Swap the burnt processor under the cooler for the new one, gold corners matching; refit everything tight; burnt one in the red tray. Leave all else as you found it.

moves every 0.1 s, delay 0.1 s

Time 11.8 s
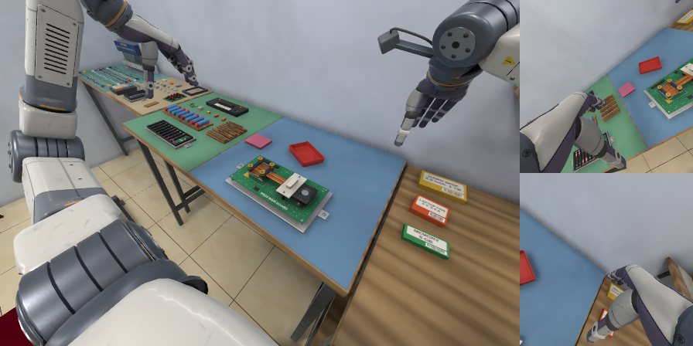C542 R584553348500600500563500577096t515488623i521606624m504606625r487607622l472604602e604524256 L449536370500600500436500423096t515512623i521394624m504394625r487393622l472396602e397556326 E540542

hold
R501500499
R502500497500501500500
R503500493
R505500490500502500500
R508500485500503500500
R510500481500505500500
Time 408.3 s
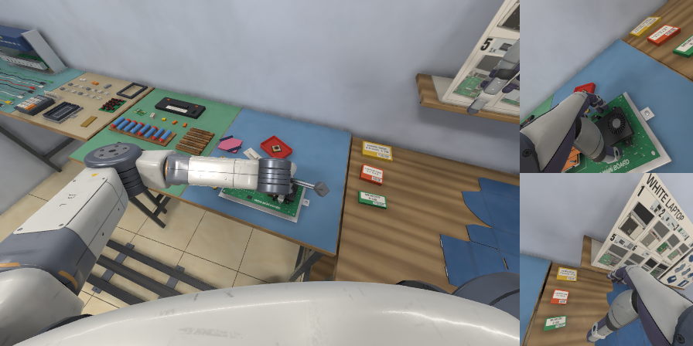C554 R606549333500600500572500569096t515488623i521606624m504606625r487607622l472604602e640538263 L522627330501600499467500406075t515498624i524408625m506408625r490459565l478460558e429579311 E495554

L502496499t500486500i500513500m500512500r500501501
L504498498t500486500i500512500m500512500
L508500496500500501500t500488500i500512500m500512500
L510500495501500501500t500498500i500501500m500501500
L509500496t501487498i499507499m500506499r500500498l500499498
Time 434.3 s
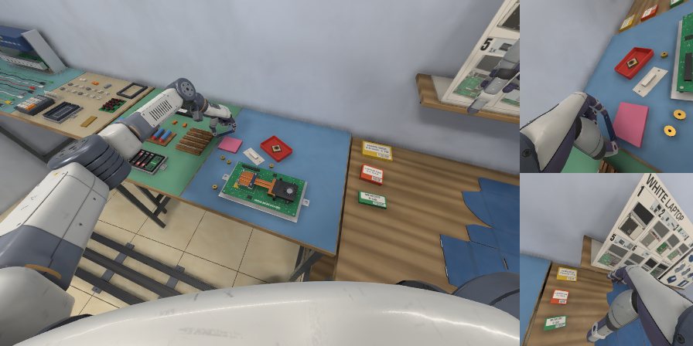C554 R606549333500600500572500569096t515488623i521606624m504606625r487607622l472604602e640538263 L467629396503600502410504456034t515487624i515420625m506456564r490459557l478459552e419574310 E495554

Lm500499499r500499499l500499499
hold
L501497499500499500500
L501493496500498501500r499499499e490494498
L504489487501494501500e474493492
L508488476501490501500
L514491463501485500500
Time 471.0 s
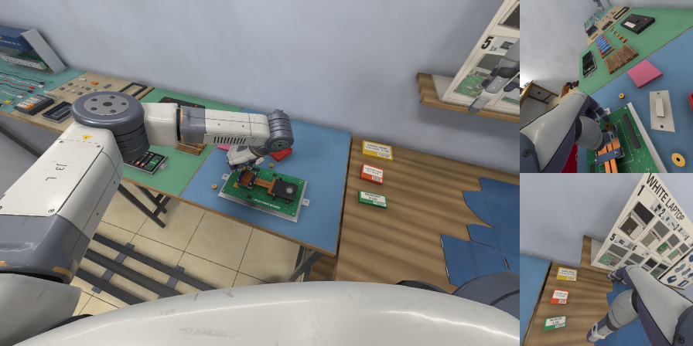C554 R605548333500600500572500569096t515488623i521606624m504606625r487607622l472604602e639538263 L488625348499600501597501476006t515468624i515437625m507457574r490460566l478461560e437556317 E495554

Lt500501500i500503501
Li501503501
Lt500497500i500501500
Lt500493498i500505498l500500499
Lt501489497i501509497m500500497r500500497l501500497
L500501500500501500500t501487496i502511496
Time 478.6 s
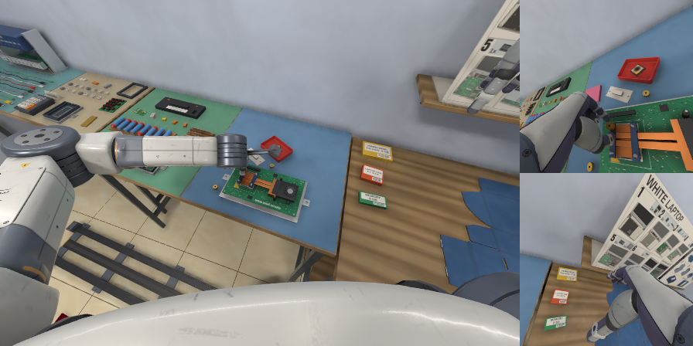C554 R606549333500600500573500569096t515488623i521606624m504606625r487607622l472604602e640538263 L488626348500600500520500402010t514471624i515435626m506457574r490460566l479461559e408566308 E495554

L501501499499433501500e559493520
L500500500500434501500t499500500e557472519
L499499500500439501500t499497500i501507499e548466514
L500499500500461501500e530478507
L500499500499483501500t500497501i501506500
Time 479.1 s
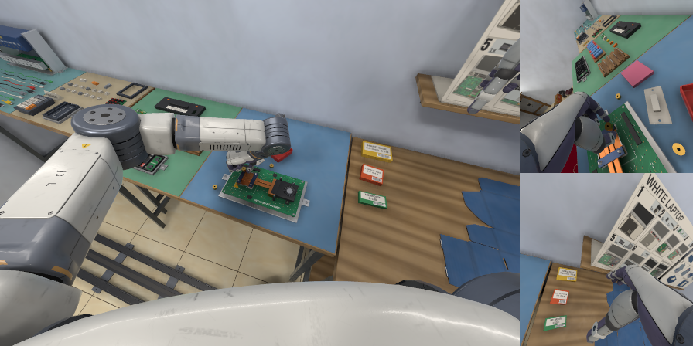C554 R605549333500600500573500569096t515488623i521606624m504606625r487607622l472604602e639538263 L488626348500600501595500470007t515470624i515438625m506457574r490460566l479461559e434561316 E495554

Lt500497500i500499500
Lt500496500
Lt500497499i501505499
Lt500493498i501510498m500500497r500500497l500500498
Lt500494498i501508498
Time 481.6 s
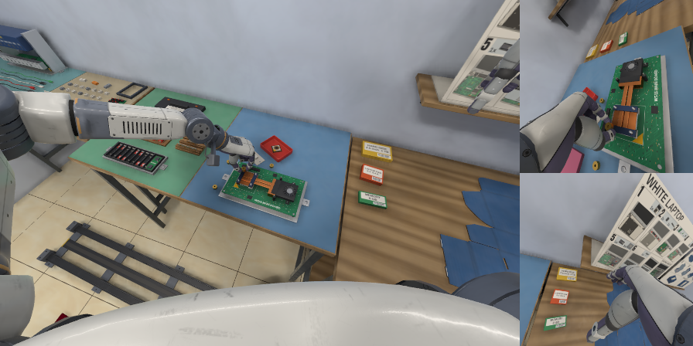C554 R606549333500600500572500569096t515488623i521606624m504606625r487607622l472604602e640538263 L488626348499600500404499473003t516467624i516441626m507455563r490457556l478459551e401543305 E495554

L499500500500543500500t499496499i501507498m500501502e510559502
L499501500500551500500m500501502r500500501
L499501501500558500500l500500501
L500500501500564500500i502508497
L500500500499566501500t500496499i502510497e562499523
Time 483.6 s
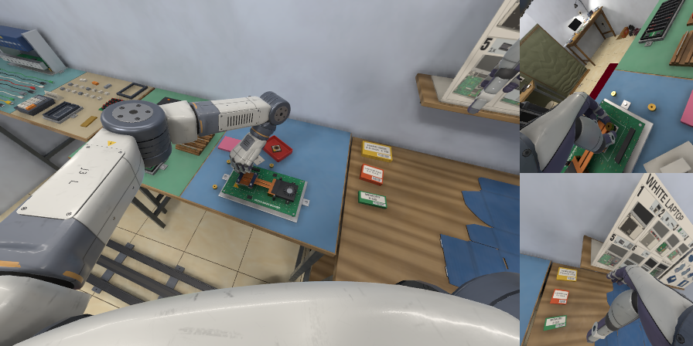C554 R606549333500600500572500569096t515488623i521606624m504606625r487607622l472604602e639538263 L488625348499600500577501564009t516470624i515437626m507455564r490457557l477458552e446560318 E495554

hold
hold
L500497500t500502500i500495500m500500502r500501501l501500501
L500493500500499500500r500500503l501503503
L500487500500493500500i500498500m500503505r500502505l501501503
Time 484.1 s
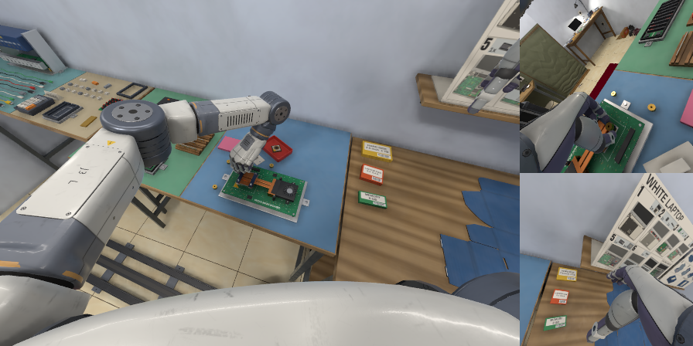C554 R606549333500600500572500569096t515488623i521606624m504606625r487607622l472604602e640538263 L488625348499600500577501564011t516471624i515433626m507455565r490457558l478459553e446560318 E495554

L500485500500485500500t499501500i500501500m500502505r500500504e498491501
L500488500501471500500i500502500m499500505r500503504l500500502e496492501
L500493500501458500500m499499504r500502504e491492500
L500497500500449500500m500499503r500501503l500500502e484500499
L500499500500445499500
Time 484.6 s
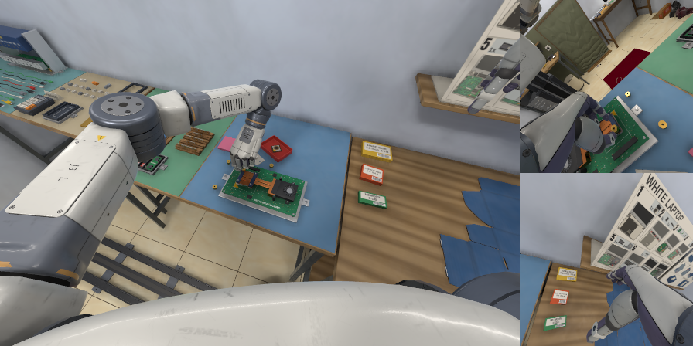C554 R606549333500600500572500569096t515488623i521606624m504606625r487607622l472604602e639538263 L488620348499600501542500591012t515472624i515433626m506457572r490460565l478460556e444557318 E495554

L500501499500443499500m500500502l500500502e462511496
L500500500500443500500
L500500500500443500500
L500499500501443499500l501500501
L500499499501442499500e443503482
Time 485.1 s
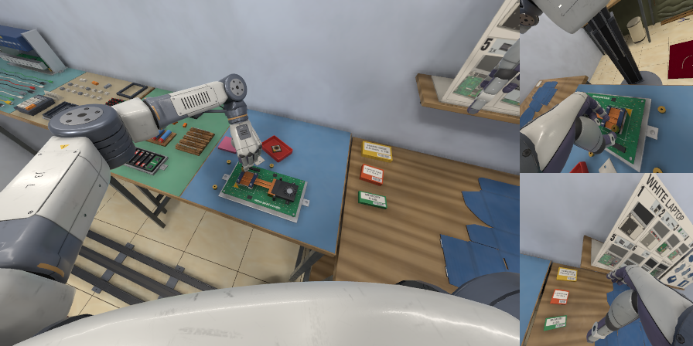C554 R606549333500600500572500569096t515488623i521606624m504606625r487607622l472604602e639538263 L488620348499600500449499586012t515472624i515433626m506457574r490460566l478460559e427560315 E495554

L500499499501443499500l501501501
L500500499503444499500e450492478
L500500498506447498500
L501500498511458498500
L501500496515471499500
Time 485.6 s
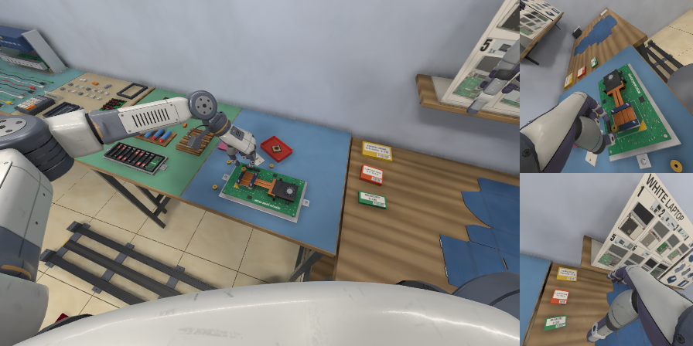C554 R606549333500600500572500569096t515488623i521606624m504606625r487607622l472604602e640538263 L488620348498600504400498510012t515472624i515433626m506457574r490460566l479461560e402559306 E495554

L502500496517478500500e486475492
Re500502501 L502501496517480501500e492481495
Re500501501 L502502496518482503500e497494498
L502502496519484505500
L502502498520485506500
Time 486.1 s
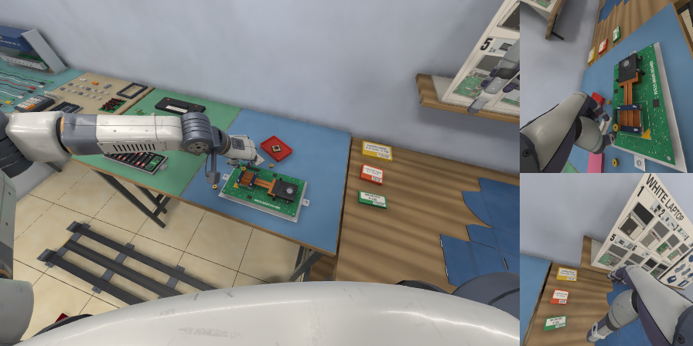C554 R606549333500600500572500569096t515488623i521606624m504606625r487607622l472604602e639539263 L488620347490595531404498473012t515472624i515433626m506457574r490460566l479461560e395551301 E495554

L503502499521484507500
L504503499524481511500
L505505499529476516500
L506506499530474519500e563529527
L505508500526476518500
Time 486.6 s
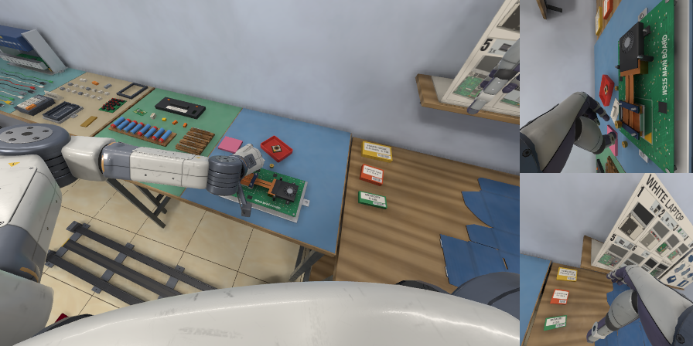C554 R606549333500600500573500569096t515488623i521606624m504606625r487607622l472604602e640539263 L489621348459572557418499443012t515472624i515433626m506457574r490460566l479461560e405563306 E495554

L503510500518482515500
L501513500510490510500
L500513500
L499511500
L499507500
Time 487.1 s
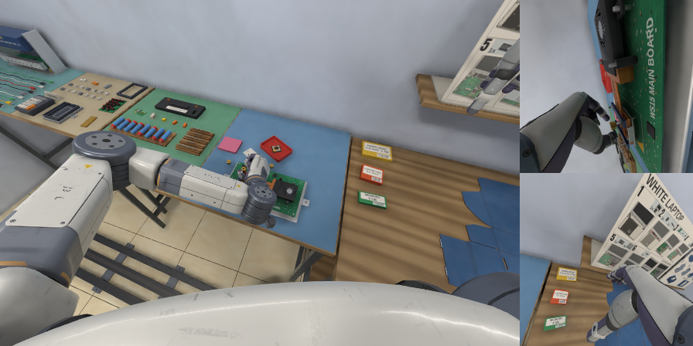C554 R606549333500600500572500569096t515488623i521606624m504606625r487607622l472604602e640539263 L489625347436550559432500427012t515472624i515433626m506457574r490460566l479461560e425573312 E495554

hold
hold
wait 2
Lt500496500i500506500
hold
Li500506500
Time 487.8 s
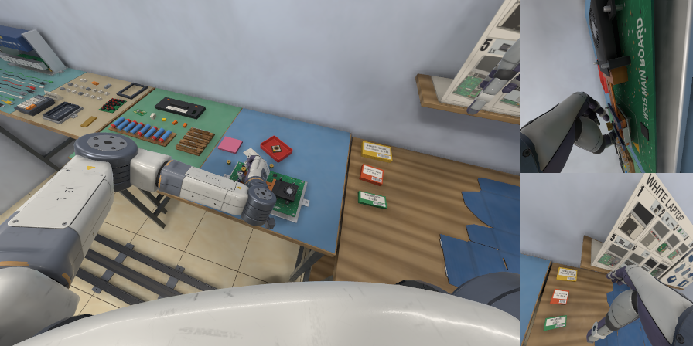C554 R606549333500600500572500569096t515488623i521606624m504606625r487607622l472604602e640539263 L489627347436550559432500427010t515471624i515435626m506457574r490460566l479461560e425574312 E495554

Lt500497501i501506500
Lt500497501
Lt500496500i500501499
Lt501492498i502511497
Lt503472488i506531486m500500497r500500498l500500498
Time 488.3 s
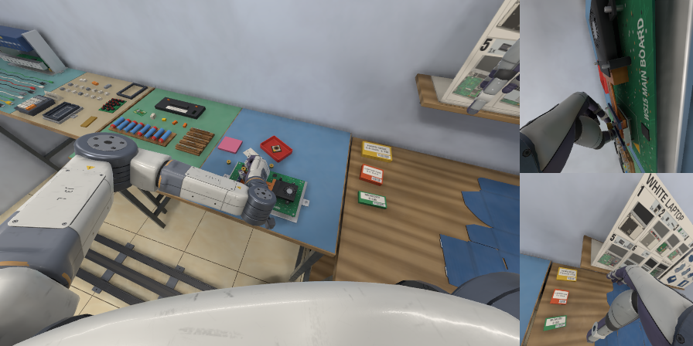C554 R606549333500600500572500569096t515488623i521606624m504606625r487607622l472604602e639539263 L489627347436550559432500427003t515467625i516440626m506457575r490460566l479461560e425574312 E495554

Lt506456473i510545470r500500497l500500497
Lt508451466i512550461m500500497r500500497l501500497
Lt508451466m500500497r500500497l501499497
Lt508453468m500500497r500500497
Lt507455470i513553460m500500497r500500497l500500498
Lt507457471i514554459m500500497r500500497l500500498
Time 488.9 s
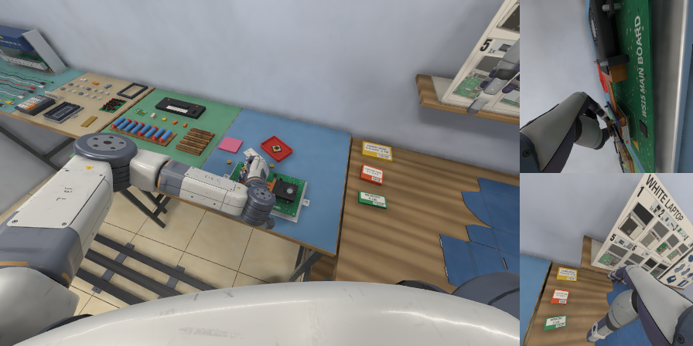C554 R606549333500600500572500569096t515488623i521606624m504606625r487607622l472604602e640539264 L489627347436550559432500427000t516461623i515438626m506457570r490460561l479460555e425574312 E495554

hold
L502500502500501500500m500500497r500499498l500499498
L502500501500506500500
L501500500500512500500m500500497r499499498l500499498
L501500500500516500500e481487498
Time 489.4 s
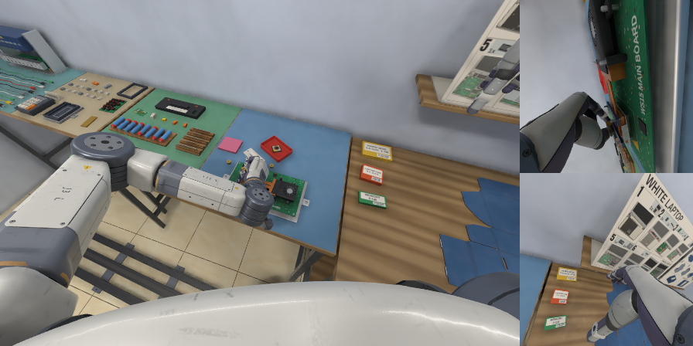C554 R606549333500600500572500569096t515488623i521606624m504606625r487607622l472604602e640539264 L488627347439549562429499430000t516461623i515439626m507456565r490459558l479459552e424574312 E495554

L500500500500517499500
L501500500500517499500t506456471m500499499r500498499l500499500
L501500500500517500500
L501500500500517500500e479483495
L501500500499517500500
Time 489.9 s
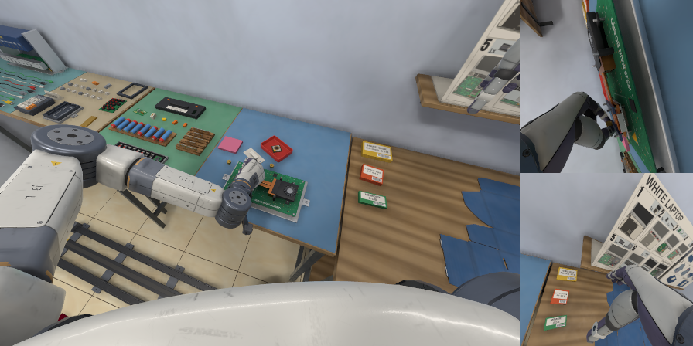C554 R606549333500600500572500569096t515488623i521606624m504606625r487607622l472604602e640539264 L488627347457549576413499451000t516461623i515439626m507455563r490457556l478458551e414567310 E495554

L501500500499517500500
L501500500500517500500
L502500500500513499500
L503500500
Lt505458472i514555458
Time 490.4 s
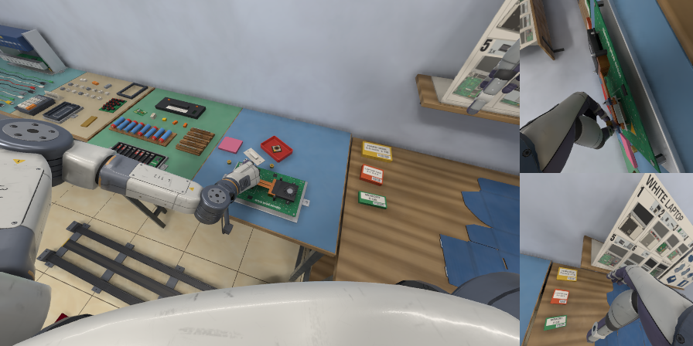C554 R606549333500600500572500569096t515488623i521606624m504606625r487607622l472604602e640539263 L488627347476550583404500473000t516460623i515438626m507455563r490457556l478458551e404561306 E495554

hold
hold
L503500500500507500500
L502500500500514500500
L501500500500518500500e484486491
L502500500500517500500
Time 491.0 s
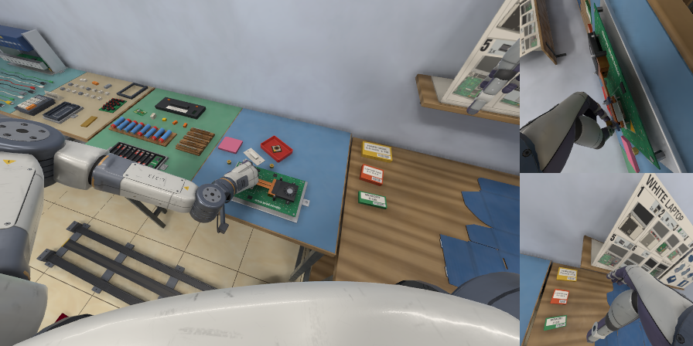C554 R606549333500600500572500569096t515488623i521606624m504606625r487607622l472604602e640539263 L488627347483550585402500480000t516460623i515438626m507455563r490457556l478458551e400560304 E495554

L503500500499512500500
hold
Lt504460474i514556457
L505500499
hold
L504500499500505500500
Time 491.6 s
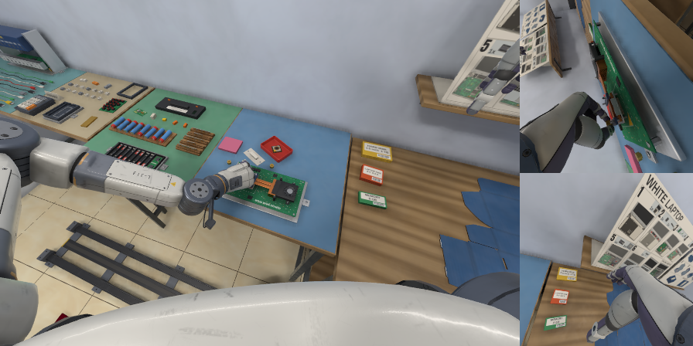C554 R606549333500600500573500569096t515488623i521606624m504606625r487607622l472604602e640539263 L487627347496550586400499495000t517460622i515437626m507455563r490457556l478458551e396556302 E495554

L503500499500511500500
L503500499500516500500
L502500499500518499500t502460474i514557456
L503500499500515500500
Lt501462476i514558455
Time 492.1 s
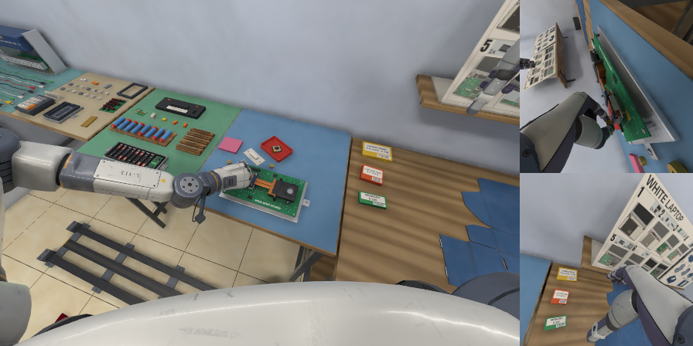C554 R606549333500600500572500569096t515488623i521606624m504606625r487607622l472604602e640539263 L487627347512550586401500514000t517458622i515436626m507455563r490457556l478458551e391555298 E495554

L504499503500504500500i513555457
Lt507459471i511547465
hold
L503500507501500500500t506459472i511546466
Lt504469482i508537478m500500502r500501502l501501501
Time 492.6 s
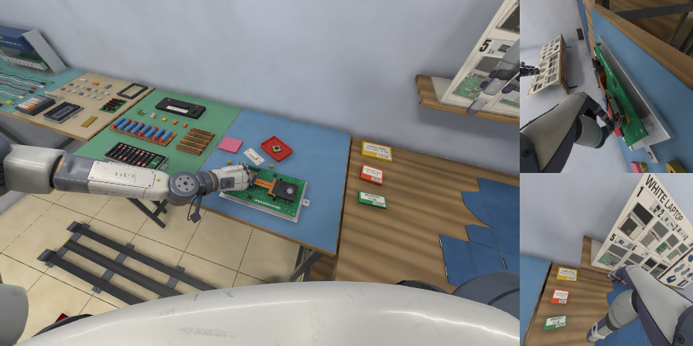C554 R606549333500600500572500569096t515488623i521606624m504606625r487607622l472604602e640539264 L487627346517551584402500519000t517457622i517444624m507455563r490457556l478458551e389556296 E495554

Lt500495497i502512495m500501504r500501503l501501503
Lt499513502i499492501m500501509r500502508l501502507
Lt498515502i498487501m500501505r500501505
Lt497515502i497485502m500500503
Li498492501m500500502r500500502l500500502
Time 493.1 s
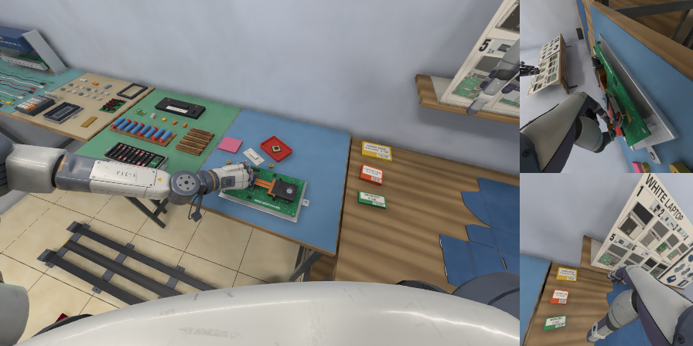C554 R606549333500600500572500569096t515488623i521606624m504606625r487607622l472604602e640539263 L488627347516550585402500519009t516470624i516436625m507457570r490459563l479460558e389556296 E495554

Lt500501500i500499500
Lt500498500i500502500m499500502r500500502
L500496499m499500502r500500502l500501501
L500492500i500502500
L499486503497499501500t500499500
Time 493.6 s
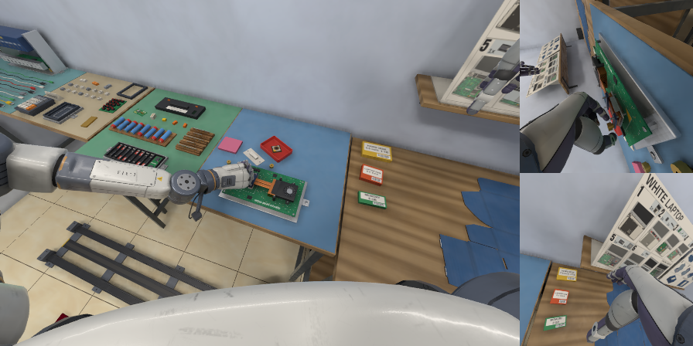C554 R606549333500600500572500569096t515488623i521606624m504606625r487607622l472604602e640539263 L488626347516550585402500519013t515473624i515432626m506457573r490459566l479461560e389556296 E495554

L497483506492497501500
L492485513481494503500
L487491520470490504500
L481500529460486504500
L479507532455484502500
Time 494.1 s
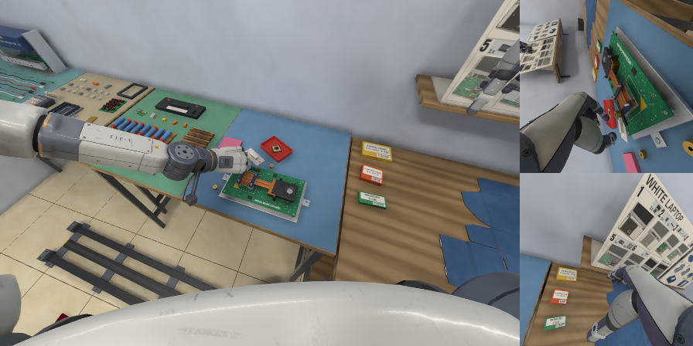C554 R606549333500600500573500569096t515488623i521606624m504606625r487607622l472604602e640539263 L484621352507574567400500510012t515473624i515433625m506457574r490459566l478461560e394537300 E495554

L481507530461485500500e552463516
L485506523469488499500e531492512
L486510517474491499500e516512511
L487510515477492499500e510519511
L490509513481493498500e507521510
